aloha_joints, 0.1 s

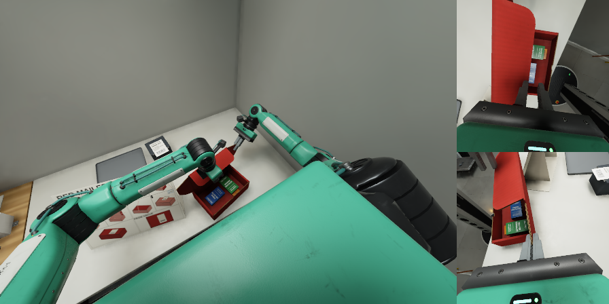R joints 21 38 -13 77 84 -97 -95, 552 -354 183, -11 70 -71, 99 17 1, 2. L joints 59 1 -86 95 57 -85 10, 434 -170 232, 3 -17 -98, -99 -16 0, 20. Torso joints 914. Base. Head -32 53. Camera 119 -43 847, 51 -32 -80, -53 -85 0
[1.029, 0.021, -1.509, 1.650, 1.000, -1.479, 0.175, 0.18, 0.361, 0.664, -0.221, 1.340, 1.473, -1.692, -1.654, 0.02, 0.914, 0.000, 0.000, 0.000, -0.559, 0.917]

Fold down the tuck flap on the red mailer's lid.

[0.985, 0.218, -1.481, 1.859, 0.960, -1.376, 0.175, 0.21, 0.360, 0.665, -0.218, 1.338, 1.477, -1.694, -1.656, 0.01, 0.913, 0.000, 0.000, 0.000, -0.558, 0.917]
